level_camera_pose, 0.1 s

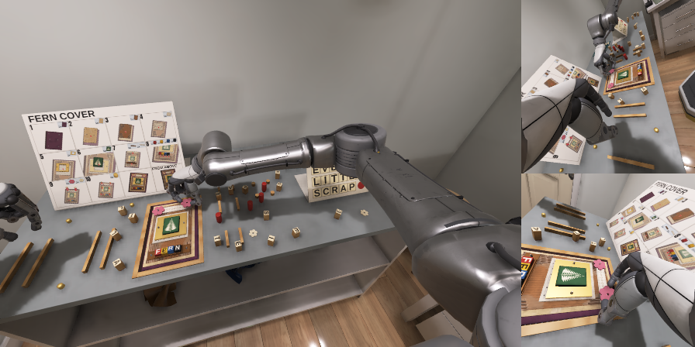R -235 511 435, -6 99 -15, -96 -2 28, 16, tips 16 27 122, 18 72 124, 7 48 73, -11 45 65. L -509 388 253, 0 100 0, -73 0 -69, 11, tips 15 -31 134, 17 -69 136, 7 -47 80, -11 -44 71. Base. Head -13 41. Camera 540, 0 66 75, 100 0 0
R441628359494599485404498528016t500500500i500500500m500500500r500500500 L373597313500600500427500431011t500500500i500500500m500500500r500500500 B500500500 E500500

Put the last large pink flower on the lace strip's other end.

R441628359493599485404498528001t500504499i500497499 Lt499500500m499500500
